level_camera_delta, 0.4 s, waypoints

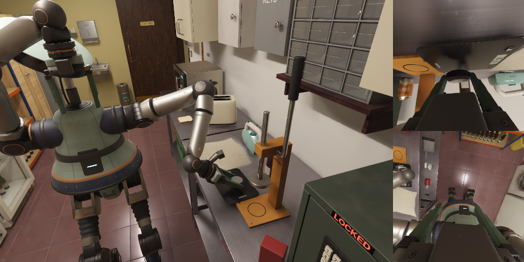R -345 216 582, 0 100 0, -94 0 -35, 80. L 127 613 683, 75 61 24, -31 0 95, 57. Camera 668, -3 48 88, 100 6 0

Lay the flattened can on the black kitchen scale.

R500500500 L495523512500493500523
